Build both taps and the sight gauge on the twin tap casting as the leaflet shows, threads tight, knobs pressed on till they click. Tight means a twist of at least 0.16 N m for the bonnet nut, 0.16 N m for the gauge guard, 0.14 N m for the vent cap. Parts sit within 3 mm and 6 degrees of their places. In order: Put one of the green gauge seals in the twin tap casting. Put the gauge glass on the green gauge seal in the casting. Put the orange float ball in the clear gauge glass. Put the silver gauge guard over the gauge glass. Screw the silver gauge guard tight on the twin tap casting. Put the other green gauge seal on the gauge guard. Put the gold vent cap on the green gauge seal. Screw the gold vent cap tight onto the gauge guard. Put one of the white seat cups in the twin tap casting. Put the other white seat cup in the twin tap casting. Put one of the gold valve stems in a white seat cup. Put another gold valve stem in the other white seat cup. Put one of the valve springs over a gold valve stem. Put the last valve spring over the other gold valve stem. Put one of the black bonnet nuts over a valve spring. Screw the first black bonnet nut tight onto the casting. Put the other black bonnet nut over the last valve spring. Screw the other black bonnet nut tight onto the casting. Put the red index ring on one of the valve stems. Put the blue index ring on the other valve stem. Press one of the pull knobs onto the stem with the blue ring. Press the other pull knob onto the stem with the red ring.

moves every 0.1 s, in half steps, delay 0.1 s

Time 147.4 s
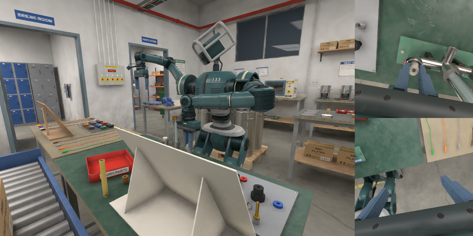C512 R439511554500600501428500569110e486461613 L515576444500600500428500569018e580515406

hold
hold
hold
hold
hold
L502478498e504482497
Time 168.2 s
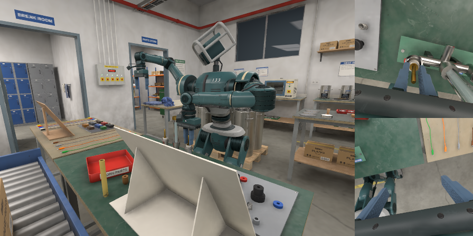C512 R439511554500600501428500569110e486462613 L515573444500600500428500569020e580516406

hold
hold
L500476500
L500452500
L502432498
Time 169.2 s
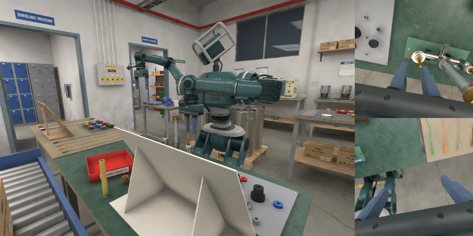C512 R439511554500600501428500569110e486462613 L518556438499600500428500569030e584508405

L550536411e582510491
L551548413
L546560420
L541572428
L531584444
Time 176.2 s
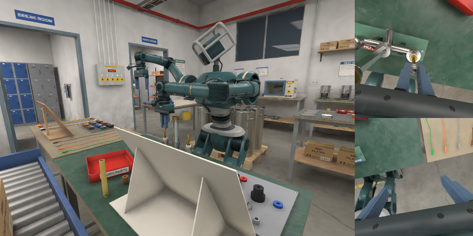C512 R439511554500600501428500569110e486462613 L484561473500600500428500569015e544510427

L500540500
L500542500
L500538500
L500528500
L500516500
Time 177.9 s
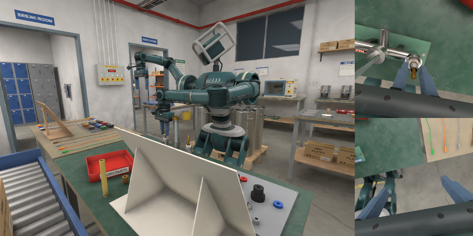C512 R439511554500600501428500569110e486462613 L484569473500600500428500569024e544515427

L507436507
L522448521500498498500
L538466536500498498506
L556486547500498500500
L568500546500496500500
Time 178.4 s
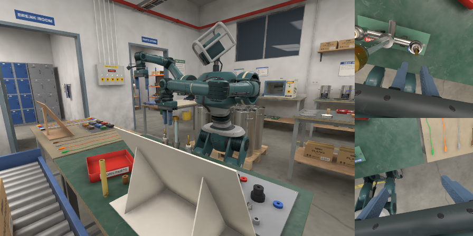C512 R439511554500600501428500569110e486462613 L490556479500600500427500568030e544508427

L580514529
L586522504500496500500
L589528475
L585530452502496498500
L576530431
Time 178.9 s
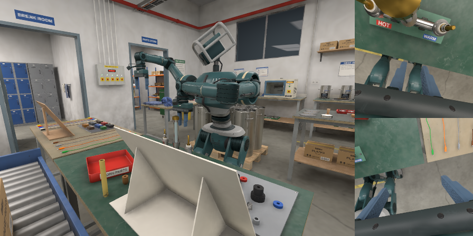C512 R439511554501600501428500569110e486462613 L511561480499600500425500566030e552510420

L563528417500498498500
L554526406500498500500
L547524401500496500500
L540524398
L536522397498496498500
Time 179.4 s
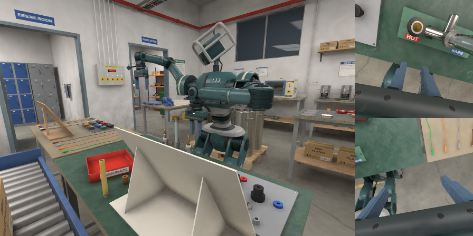C512 R439511554500600500428500569110e486462613 L526568457499600500423499564030e578515406

L536522397
L536522397500496500500
L534522399
L536522397500496500500
L535522395
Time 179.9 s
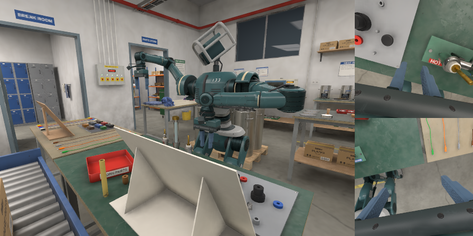C512 R439511554500600500428500569110e486462613 L536574431500600501421499562030e604516403

L535522395498496500500
L534522399
L536522399
L536520397498496500500e530494507
L536520397
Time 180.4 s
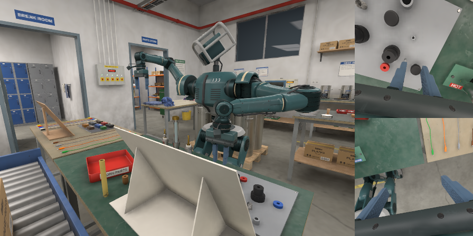C512 R439511554500600501428500569110e486462613 L545579404500600500420499560030e619517406

L534520397500496500500
L536522399
L535522403498496500500
L530522412
L526524425498496500500
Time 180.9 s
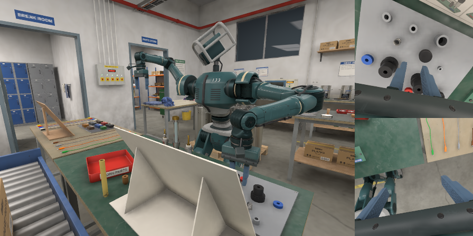C512 R439511554500600501428500569110e486462613 L555585378500600500418500557030e623517407

L519524440
L512524462
L505522479
L503514491
L502504498500498500500
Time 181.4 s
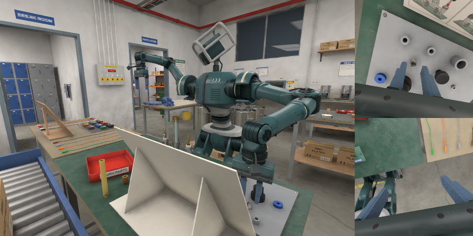C512 R439511554500600501428500569110e486462613 L558591366500600500417500556030e620519406

hold
hold
hold
L500516500
L500532500
L500534500
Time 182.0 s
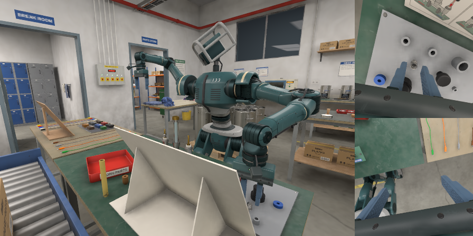C512 R439511554500600501428500569110e486462613 L559593366500600500417500556030e620520406

L498522498
hold
hold
hold
L500500500500500500481
hold
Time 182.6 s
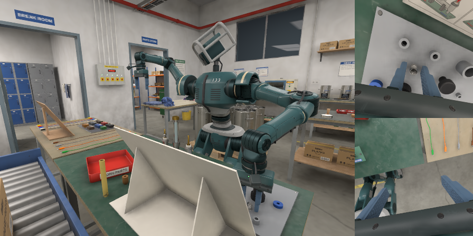C512 R439511554500600501428500569110e486462613 L558597366500600500417500556030e619521406

hold
hold
hold
hold
L500500500500500500495
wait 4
L499478504500502500500
L494456511
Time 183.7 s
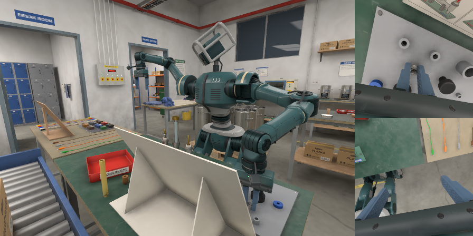C512 R439511554500600501428500569110e486462613 L558597366500600500417500556015e619521406

L482440529500504500500
L472438551500506500500
L463442569500506498500e502476498
L456450580500504498500e495478497
L452458589502504500500
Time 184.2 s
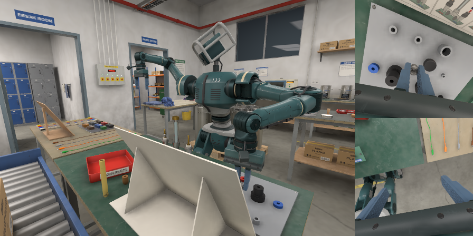C512 R439511554500600501428500569110e486462613 L552582378500600499419500559015e620515406

L452462589502506500500
L452464589
L450464589500504500500
L450464589502506500500
L451464587502506500500
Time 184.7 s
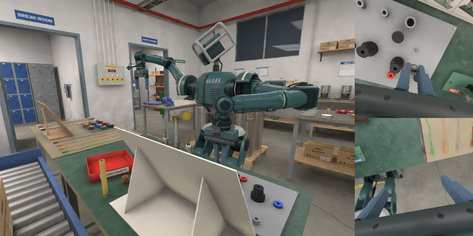C512 R439511554500600501428500569110e486462613 L540573399500600499421500562015e615514405

L451466587502504500500
L452466589500504500500e438482494
L450464591500506500500e431480497
L452464589
L453466585502506500500
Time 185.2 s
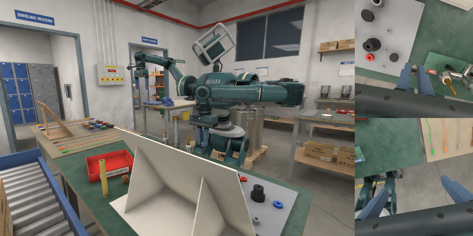C512 R439511554500600501428500569110e486463613 L527564422500600499424501565015e600511403

L456472576
L464480567500504500500
L470488554500504500500
L478500538500504502500
L485510523502502502500
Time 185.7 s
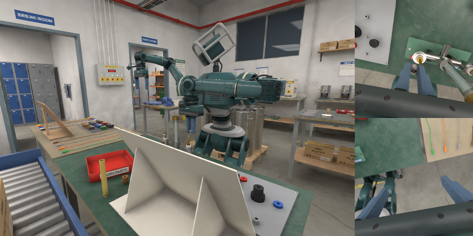C512 R439511554500600501428500569110e486462613 L517557441501600499427501568015e582508405

L496510511
hold
L500500500
hold
hold
Re498488502 L500506500e498494500
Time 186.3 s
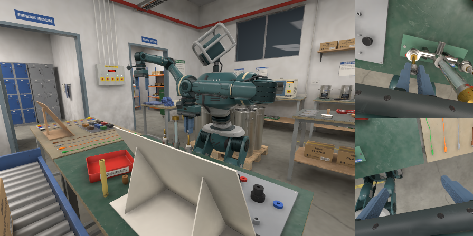C512 R439511554500600501428500569110e486462613 L515559444500600500428500569015e580509406

L498514500
L498516500
L500520500
L500526498
L500538500
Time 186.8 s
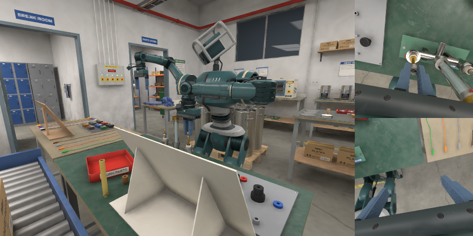C512 R439511554501600501428500569110e486461613 L515562444500600500428500569015e580509406

L500542500
L500538500
L500528500
L500516500
hold
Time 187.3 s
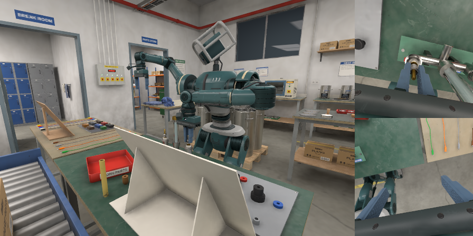C512 R439511554500600501428500569110e486461613 L515571444500600500428500569015e580514406

L500502500
hold
hold
L500500500500500500510
L500500500500500500509
hold
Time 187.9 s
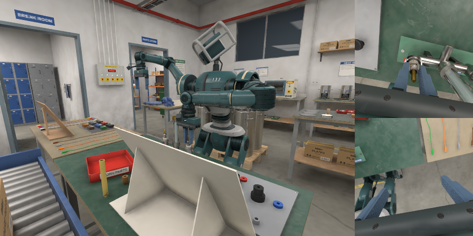C512 R439511554500600501428500569110e486461613 L515572444500600500428500569024e580515406

hold
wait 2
L500478500
L500454500
L502436498
L505432495500500500522
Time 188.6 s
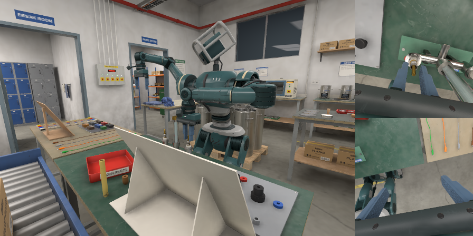C512 R439511554500600501428500569110e486461613 L515564443500600500428500569024e580511406

L514446484
L525466469
L544490448
L558508432
L565526425
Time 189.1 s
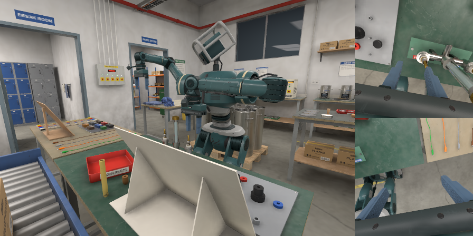C512 R439511554501600501428500569110e486461613 L522556435500600500428500569046e588507404

L564534423
L564538423e587506502
L566540422
L566538422
L564538423
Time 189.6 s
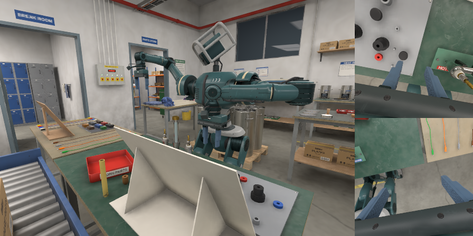C512 R439511554500600500428500569110e486462613 L541567413500600501428499569046e616511405

L564538423
L565538425498500500500
L564538423
L564540423
L559536427e533500515
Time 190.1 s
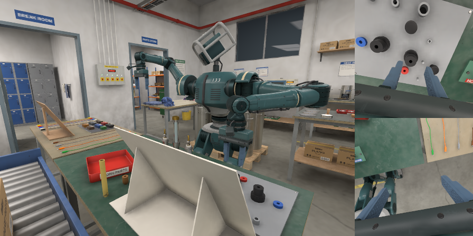C512 R439511554500600501428500569110e486462613 L558577393500600500428499569046e631513409

L556534434e526494512
L549528443e518500509
L539524453e515504508
L527518467
L519516479
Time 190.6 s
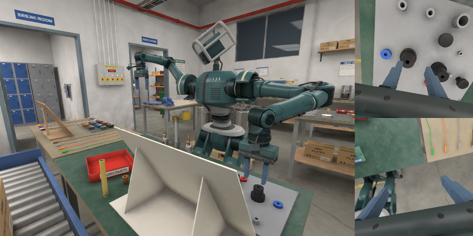C512 R439511554500600501428500569110e486461613 L569584380500600500428500569046e635513412

L508510489
hold
L500500500
hold
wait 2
L500516500
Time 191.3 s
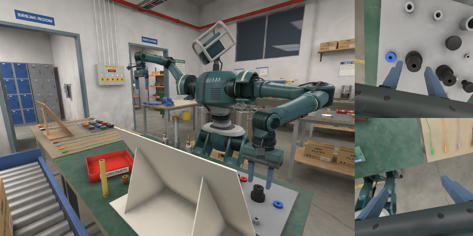C512 R439511554500600501428500569110e486461613 L571585378500600500428500569046e636514412

L500530500
L500532500
L500522500
L500512502
hold
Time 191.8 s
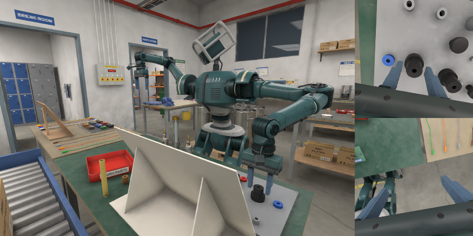C512 R439511554500600501428500569110e486461613 L571591378500600500428500569046e635515411

hold
L500498500500500500474
hold
hold
hold
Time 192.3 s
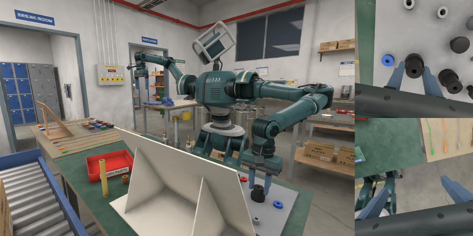C512 R439511554500600501428500569110e486461613 L571591378500600500428500569032e635515411

hold
hold
L498478500500490500500
L498452502500480500500
L494426511500474500500
